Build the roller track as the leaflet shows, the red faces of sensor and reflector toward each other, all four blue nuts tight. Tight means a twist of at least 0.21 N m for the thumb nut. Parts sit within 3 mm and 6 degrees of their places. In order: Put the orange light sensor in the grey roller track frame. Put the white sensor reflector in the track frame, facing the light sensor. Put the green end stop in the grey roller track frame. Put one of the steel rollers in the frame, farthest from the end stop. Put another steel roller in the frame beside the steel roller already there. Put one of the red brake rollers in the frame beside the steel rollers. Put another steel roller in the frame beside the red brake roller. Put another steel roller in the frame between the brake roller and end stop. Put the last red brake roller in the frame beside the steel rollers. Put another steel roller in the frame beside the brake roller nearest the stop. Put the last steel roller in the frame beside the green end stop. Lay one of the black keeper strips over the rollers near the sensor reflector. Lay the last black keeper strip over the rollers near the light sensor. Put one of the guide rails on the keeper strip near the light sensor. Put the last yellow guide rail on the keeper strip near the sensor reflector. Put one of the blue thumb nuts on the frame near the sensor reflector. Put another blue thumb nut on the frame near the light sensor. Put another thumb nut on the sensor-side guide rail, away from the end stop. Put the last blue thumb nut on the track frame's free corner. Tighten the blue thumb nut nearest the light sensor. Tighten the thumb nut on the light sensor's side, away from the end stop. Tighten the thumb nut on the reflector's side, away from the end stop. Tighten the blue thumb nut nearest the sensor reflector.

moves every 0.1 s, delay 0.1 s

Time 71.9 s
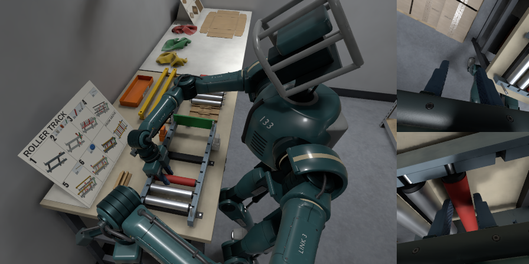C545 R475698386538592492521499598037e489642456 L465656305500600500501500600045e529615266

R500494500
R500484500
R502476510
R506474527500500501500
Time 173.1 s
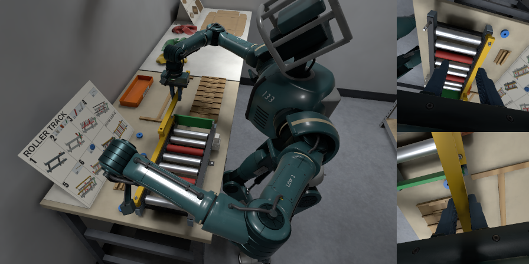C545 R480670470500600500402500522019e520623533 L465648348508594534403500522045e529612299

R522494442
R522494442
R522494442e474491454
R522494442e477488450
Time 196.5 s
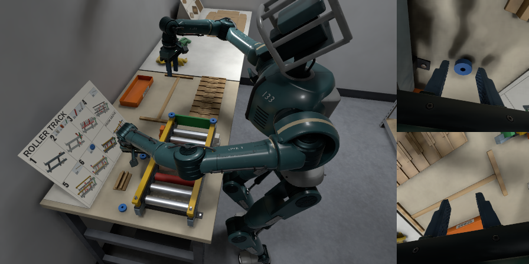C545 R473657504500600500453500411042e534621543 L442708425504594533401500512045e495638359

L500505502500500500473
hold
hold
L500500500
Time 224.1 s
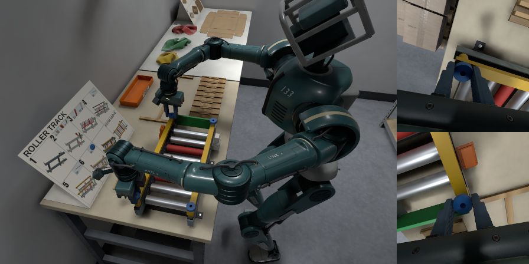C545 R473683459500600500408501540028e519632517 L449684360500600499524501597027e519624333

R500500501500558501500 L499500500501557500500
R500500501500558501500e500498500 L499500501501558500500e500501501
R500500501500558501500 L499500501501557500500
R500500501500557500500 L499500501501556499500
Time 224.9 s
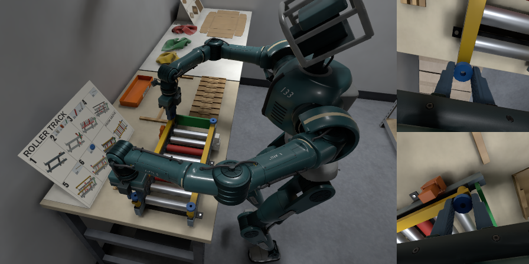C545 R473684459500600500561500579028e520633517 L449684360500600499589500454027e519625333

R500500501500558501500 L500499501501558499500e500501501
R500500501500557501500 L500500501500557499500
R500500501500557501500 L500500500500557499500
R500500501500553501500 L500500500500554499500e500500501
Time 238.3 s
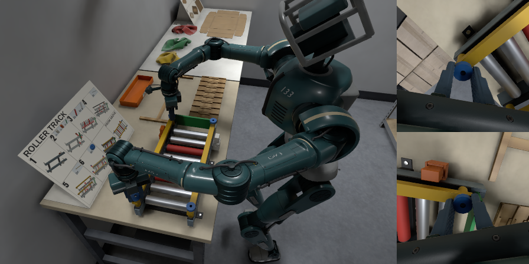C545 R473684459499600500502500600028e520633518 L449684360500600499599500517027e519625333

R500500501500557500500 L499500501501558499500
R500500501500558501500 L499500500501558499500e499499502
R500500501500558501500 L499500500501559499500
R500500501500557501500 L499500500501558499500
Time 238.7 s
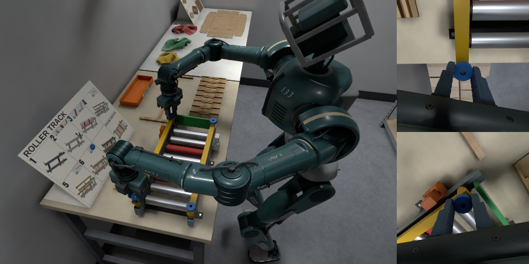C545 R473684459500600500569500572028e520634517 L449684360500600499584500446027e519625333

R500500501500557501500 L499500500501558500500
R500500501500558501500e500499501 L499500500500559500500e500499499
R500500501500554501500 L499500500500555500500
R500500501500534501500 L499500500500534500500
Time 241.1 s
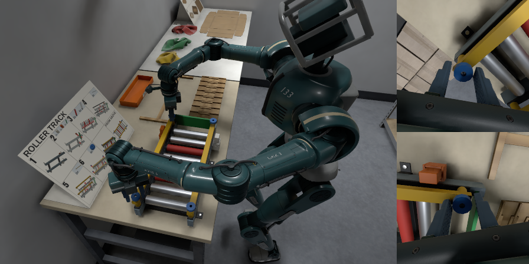C545 R473684459500600500466500594037e519633517 L448685360500600500587500550037e519625334

R500500501500443499500 L500500499499443500500
R500500500500443499500 L500499501499443501500
R500500500500443499500 L500501500499443501500e501499499
R499499500500443500500 L500500499500442500500
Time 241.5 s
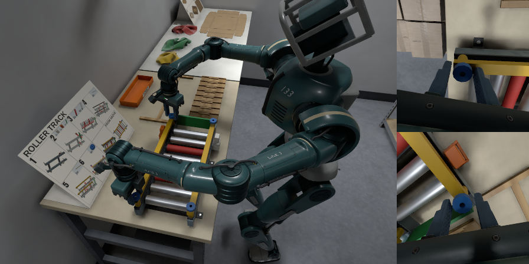C545 R473684459500600500412500547037e520632518 L449685360500600499530501595037e519624333

R500500500500443500500 L500499500500443500500e500497501
R500500500501442499500 L500500501500443500500
R500500500501443499500 L500500501500443500500
R500500500500442499500 L500500500500442500500e499497501
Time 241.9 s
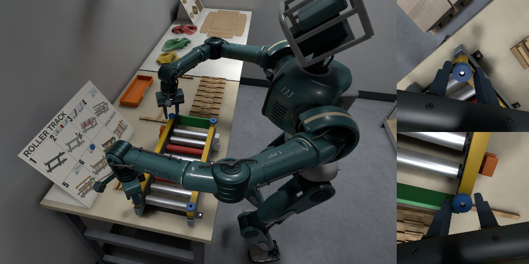C545 R473684459500600500407500464037e520632518 L448684360500600500448500586037e519623334

R500500500500443499500 L500500499499443500500
R500500500500443499500 L500499500499443501500
R500500499501442499500 L500500500499442501500e501497499
R500500500501443499500 L500501500500443500500
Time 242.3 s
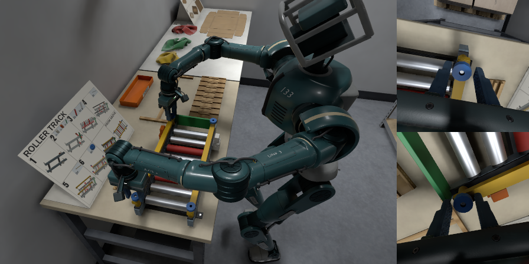C545 R473684459500600500476500403037e520631518 L449685360500600499400500506037e519622334

R500500500500443499500 L500500500500443500500
R500500501500447499482 L501500500500447500483e500496500
R500500500500466500500 L500499500500466501500
hold
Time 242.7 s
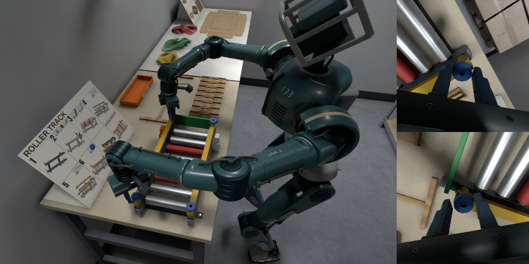C545 R473684459500600500545500411029e520631518 L449685360500600500420500440027e519621334

hold
R500500501500504500500 L499500500500504500500
R500500501500524500500 L499500500500524500500
R500500501500546500500 L499500500500546500490
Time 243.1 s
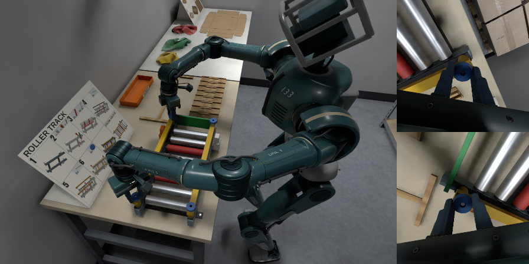C545 R473684459499600500541500409028e520631518 L449685360500600500418500443027e519621334

R500500501500557501500 L499500500500557500500
R500500501500558501500e500498500 L499500500500558500500e500502500
R500500501500559501500 L499500500501560500500
R500500501499559501500 L499500500501560499500
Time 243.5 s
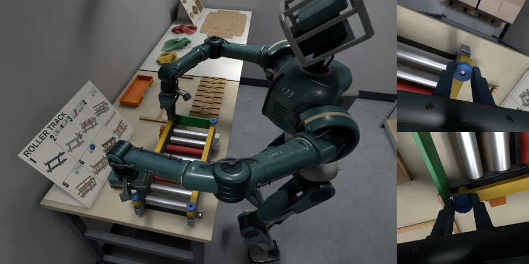C545 R473684459500600500452500412028e519631517 L449685360500600499405500531027e519623333

R500500501499559501500 L499500500501559499500e499501502
R500500501499560501500 L499500500500559500500
R500500500500560501500 L499500500500560500500
R500500500500559501500 L499500500501560500500e500502500
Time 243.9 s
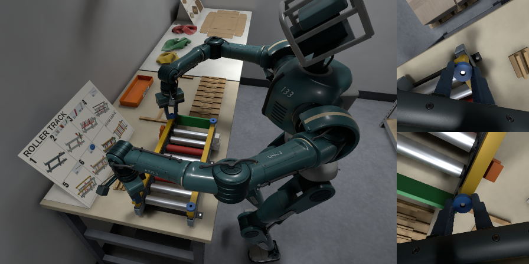C545 R473684459500600500405500470028e520631518 L449685360500600499453501588027e519623333

R500500500500558501500 L499500500501559500500
R500500500500559501500 L499500500501560500500
R499500500500558501500 L499500500501559500500e500500500
R499500501500557502500 L499500500501558499500
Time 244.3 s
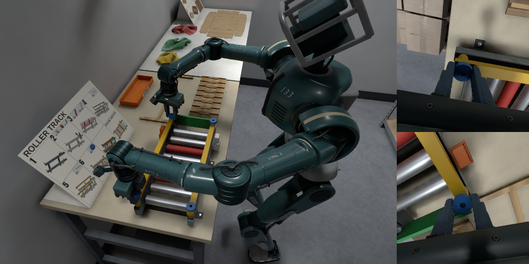C545 R473684459501600500422501562028e519632517 L449685360500600499547501589027e519624333

R499500501500558502500 L499500500501559499500
R499500501500559501500 L499500500501559499500e500502501
R499500501500558501500e499498499 L499500500501559500500
R499500501500560501500 L499499500501560500500
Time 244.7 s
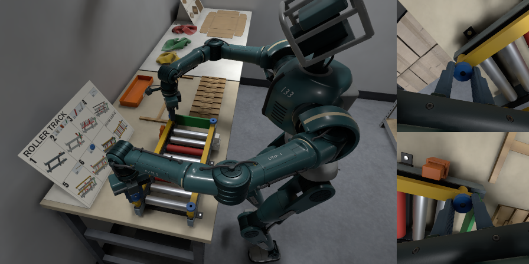C545 R473684459500600499484501599029e520633517 L449685360500600499594500534027e519625333

R500500501500560501500 L499500500501561499500
R500500501501559501500 L499500500500561500500e499500501
R500500500501559500500 L499500500500561500490
R500500500500556500500 L499500500500558500500
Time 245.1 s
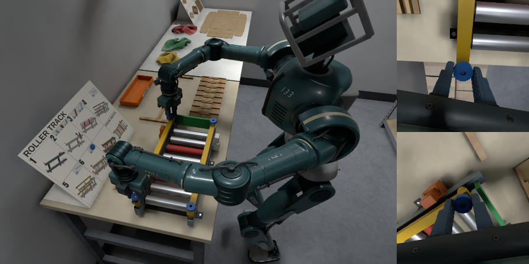C545 R473684459500600500573500568030e520633517 L449685360500600499581500441029e519625333

R500501500500535501500 L500500501500536500500
R500501500500513500500 L500500501500513500500
hold
R500501500500500500500
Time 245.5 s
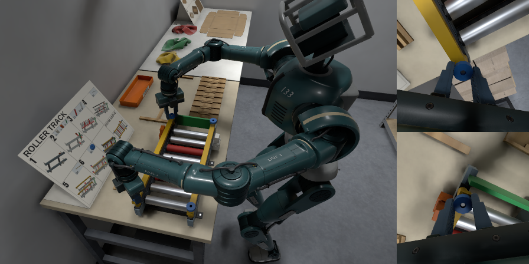C545 R473684459500600500591500542027e520634517 L449685360500600499559500419027e519626333

hold
R500501500500500500490
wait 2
R500501500500519500500 L500500501500521500500e499496501
R500501500500539500500 L500500501501541499500
R500501500500548501500 L500500500501549499500
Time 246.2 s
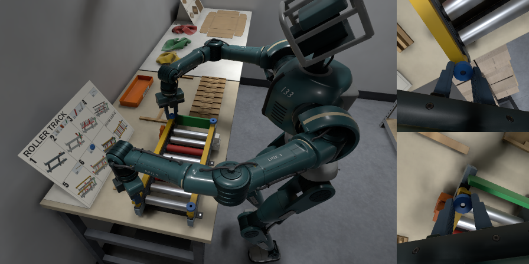C545 R473684459500600500597500526027e520634517 L449685360500600499542499409029e519625333

R500500501500548501490 L499500500500547500500
R500500501500534500500 L500500500500533500500
R500500500499519500500 L500500500500518500500
L501500500500508500500
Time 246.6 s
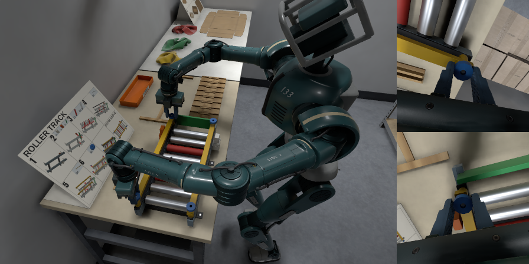C545 R473684459500600500595500470028e520635517 L448685360500600500488500401028e519626333

R500500500500502500500
hold
hold
R500500500500500500514
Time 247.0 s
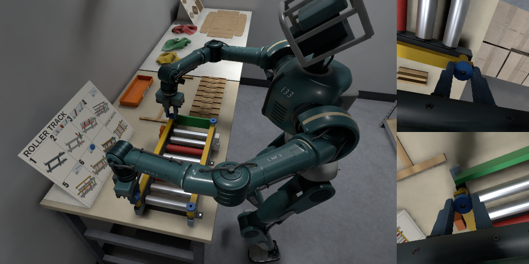C545 R473684459500600500594500466028e520635517 L448685360500600499484499401027e519626333

R500500500500500500509
hold
hold
R500500500500488500500
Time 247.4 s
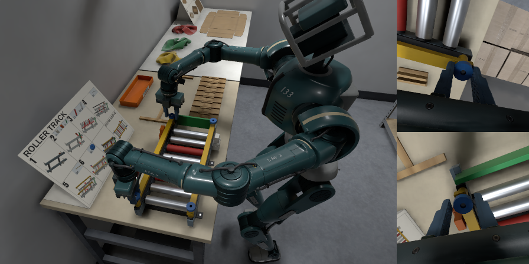C545 R473684459500600500594500466037e520635517 L448685360500600499484499401027e519626333

R500500500500467500500
R500500500500453500500
R500500500501448499500
R500500500501460499482
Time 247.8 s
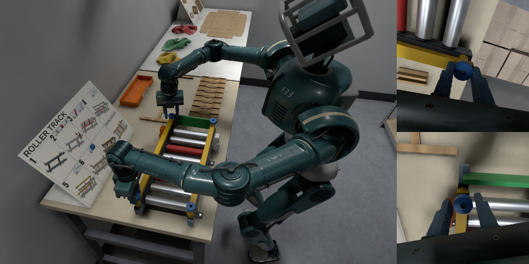C545 R473684459500600500596500526037e520635517 L448685360500600500484499401027e519626333

R500499500500481500500
hold
hold
R500500500500500500500
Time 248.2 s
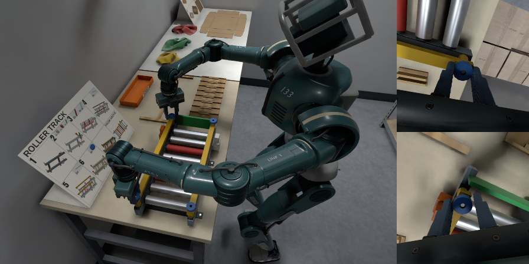C545 R473684459500600500591500542028e520634517 L448685360500600499484499401027e519626333

hold
R500500500500510500500
R500500500500529500500
R500500500500543501500
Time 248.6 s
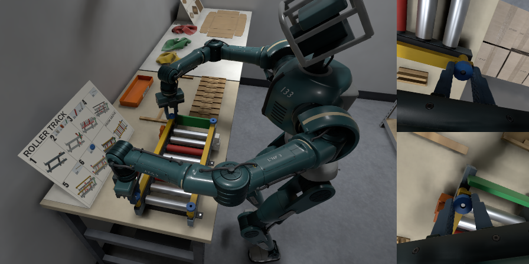C545 R473684459500600500595500531027e520634517 L448685360500600500484499401027e519626333

R500500499500548501500e500499500
R500500500500542501500
R500500500499526500500
R500500500499512500500
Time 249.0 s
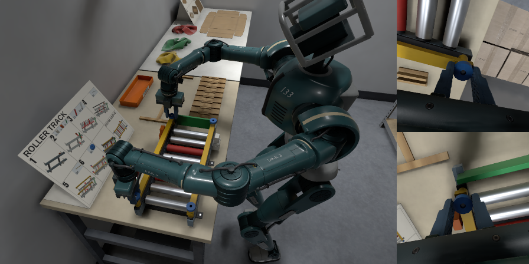C545 R473684459500600500596501473029e520634517 L448685360500600499484499401027e519626333

R500500500500505500500
hold
hold
R500500500500500500515 L500500500500501500515
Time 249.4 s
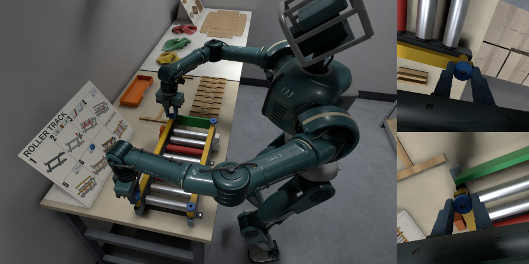C545 R473684459500600500594500466028e520635517 L448685360500600499484499401027e519626333

hold
hold
hold
hold
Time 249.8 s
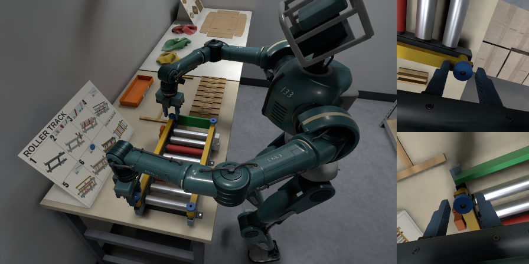C545 R473684459500600500594500466043e520635517 L448685360500600499483499401042e519626333

hold
R500494500500499500500 L500494500500499500500
R500483500500498500500 L501483500500498500500
R503478499500489500500 L504478499500488500500e503486496
R507481498500473500500 L508481498500473500500
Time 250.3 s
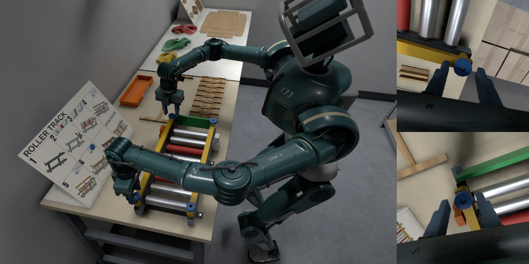C545 R474679459500600500596500473043e519632517 L449679360500600499491499400042e520623332

R510487498500462500500 L511487497500461500500
R511493497500457499500 L513492497500456500500
R511497497500455499500 L514496497500454500500e509496486
R511498497500454499500 L514498497500454500500e509494487
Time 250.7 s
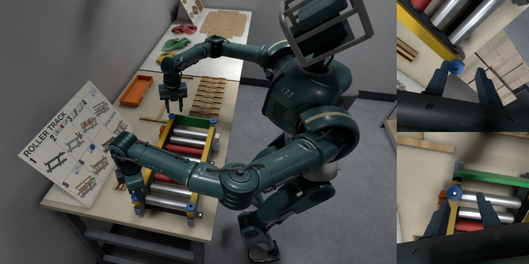C545 R478675458500600500594500533043e520630519 L454675359500600500550500414042e523621327

R512498497500453500500 L514498497500453500500
R512498498501454500500 L513498497499453500500
R511498498501455499500 L513498497499454500500
R511499497500454499500 L513498497500454500500e509497489
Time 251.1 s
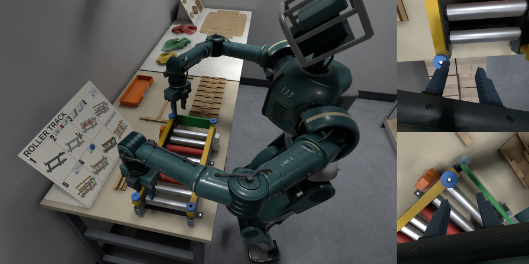C545 R482674457499600500559500581043e521630520 L460674358500600499590500457042e526619323

R511499497500454499500 L514498497500453500500e510495489
R512498497500454499500 L514498497500453500500e509496490
R511498497500454499500 L513498497500454500500e508498491
R511498497500454500500 L513498497500454500500e508499491
